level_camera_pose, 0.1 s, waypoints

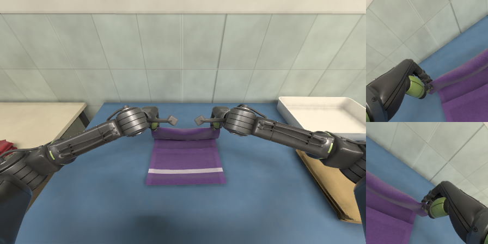R 128 418 437, -3 97 26, 0 -26 97, 0, tips 15 38 123, 22 52 126, 3 50 125, -12 47 122, -28 48 110. L -110 416 435, 4 96 26, 1 26 -97, 0, tips 15 -32 123, 21 -48 125, 5 -48 126, -13 -47 121, -28 -49 109. Base. Head 0 42. Camera 1328, 0 67 74, 100 0 0
R532605359497597526500474597000t500500500i500500500m500500500r500500500l500500500 L472604359504596526501526403000t500500500i500500500m500500500r500500500l500500500 B500500500 E500500

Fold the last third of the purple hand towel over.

R532605351497597522500478598000t505539478i496475487m502487493l500501500 L473605351504596529501529404000t506462481i497523487m500512492 E500499
